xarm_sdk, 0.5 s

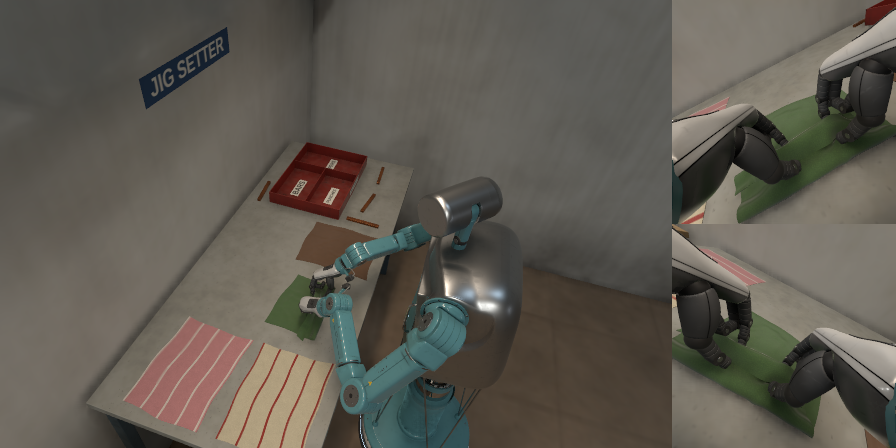R 476 -47 28, 0 32 -95, 100 3 1, 9, tips 17 31 123, 16 66 124, 6 43 69. L 475 34 29, 2 -32 -95, -100 -3 -1, 11, tips 16 -27 124, 16 -63 124, 6 -44 68. Base. Camera 168 943 1292, 20 -73 -66, -95 -31 6
right.set_servo_cartesian([476.0, -46.8, 28.2, 179.6, -18.4, 91.6])
right.set_gripper_position(77)
right.move_thumb(16.5, 30.9, 122.8)
right.move_index(15.9, 66.0, 124.3)
right.move_middle(6.1, 43.2, 68.6)
left.set_servo_cartesian([474.6, 34.0, 28.9, -179.6, -18.5, -88.2])
left.set_gripper_position(97)
left.move_thumb(16.2, -27.3, 123.8)
left.move_index(16.1, -63.1, 124.5)
left.move_middle(6.2, -43.5, 68.5)
base.move(0.0, 0.0, 0.0)

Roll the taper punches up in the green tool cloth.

right.set_servo_cartesian([473.9, -46.6, 27.4, 179.7, -18.4, 91.6])
right.set_gripper_position(48)
right.move_thumb(15.4, 32.9, 122.8)
right.move_index(15.9, 62.1, 123.7)
right.move_middle(6.1, 43.3, 69.0)
left.set_servo_cartesian([472.1, 34.4, 27.3, -179.6, -18.4, -88.2])
left.set_gripper_position(20)
left.move_thumb(15.2, -33.6, 123.2)
left.move_index(15.9, -56.8, 123.9)
left.move_middle(6.2, -44.5, 66.5)
base.move(-0.1, -0.2, 0.0)
